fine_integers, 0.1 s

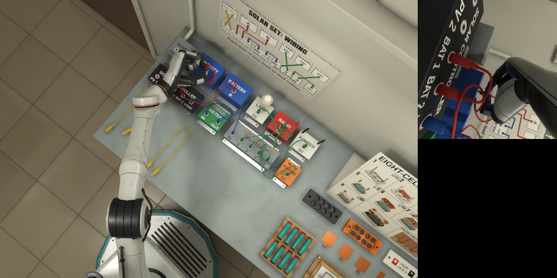R 785 432 102, 78 -52 -35, 56 83 1, 0, tips 24 53 155, 26 78 157, 9 64 89, -14 61 79, -31 60 72. Base. Camera 441 90 1404, 12 11 -99, 72 -70 1
78456,43209,10219,5822,18579,-3870,0,2440,5283,15459,2606,7761,15696,917,6367,8895,-1395,6130,7912,-3121,5982,7180,0,0,0

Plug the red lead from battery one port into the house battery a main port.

78449,43175,10014,5813,18597,-3885,0,2640,6283,14959,2806,6861,15196,914,6371,8889,-1414,6147,7899,-3061,5988,7161,-23,10,0
